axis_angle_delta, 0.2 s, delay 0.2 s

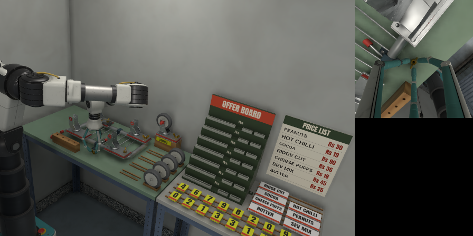R 398 -146 26, 0 0 -100, -99 -17 0, 26, tips 0 -19 199, 17 9 199, -17 10 200. Base. Camera -636 -1120 981, 81 39 -45, 49 -86 13

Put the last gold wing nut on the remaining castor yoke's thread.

position: 0.0 0.0 -1.5; rotation: 0.04 -0.03 -1.00 0.5; gripper: 2.6; thumb: 0.0 0.0 0.0; index: 0.0 0.0 0.0; middle: 0.0 0.0 0.0
